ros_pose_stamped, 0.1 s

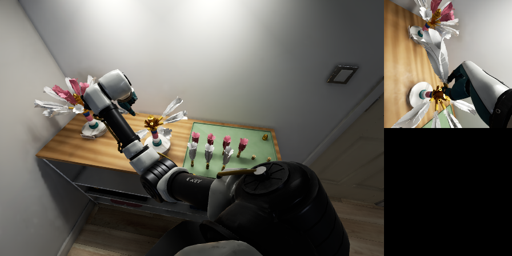R 600 -256 1106, -5 -23 -97, 98 -20 0, 0, tips 15 36 124, 16 57 126, 6 45 63, -10 42 56, -22 41 51. Base. Head -46 46. Camera 49 -58 1552, 48 -50 -72, -72 -70 0
pose: {position: {x: 0.6003, y: -0.2559, z: 1.1058}, orientation: {x: 0.768, y: 0.629, z: -0.092, w: 0.075}}
gripper: {position: 0.0000}
thumb: {thumb_x: 0.0152, thumb_y: 0.0360, thumb_z: 0.1241}
index: {index_x: 0.0160, index_y: 0.0565, index_z: 0.1256}
middle: {middle_x: 0.0064, middle_y: 0.0450, middle_z: 0.0629}
ring: {ring_x: -0.0100, ring_y: 0.0421, ring_z: 0.0560}
little: {little_x: -0.0219, little_y: 0.0411, little_z: 0.0512}
base: {forward: 0.0000, left: 0.0000, turn_left: 0.000}
head: {pan: -0.798, tilt: 0.801}

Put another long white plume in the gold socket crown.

pose: {position: {x: 0.6007, y: -0.2590, z: 1.1047}, orientation: {x: 0.768, y: 0.629, z: -0.092, w: 0.074}}
thumb: {thumb_x: 0.0168, thumb_y: 0.0468, thumb_z: 0.1211}
index: {index_x: 0.0179, index_y: 0.0449, index_z: 0.1216}
middle: {middle_x: 0.0063, middle_y: 0.0450, middle_z: 0.0627}
ring: {ring_x: -0.0101, ring_y: 0.0423, ring_z: 0.0558}
little: {little_x: -0.0214, little_y: 0.0411, little_z: 0.0512}
base: {forward: -0.0001, left: 0.0003, turn_left: 0.000}
